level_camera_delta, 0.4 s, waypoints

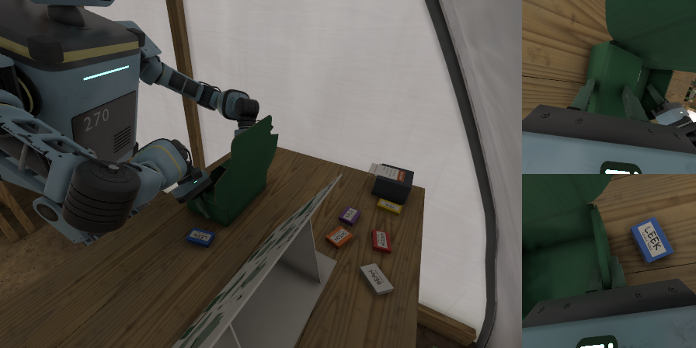R -153 516 551, 50 82 -28, -50 0 -87, 9. L -43 462 751, 2 83 -56, -43 -50 -75, 51. Base. Camera 544, 1 56 83, 100 -1 0

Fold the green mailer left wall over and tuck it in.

R499515494497500499491 L498506491519494474499 B500500500
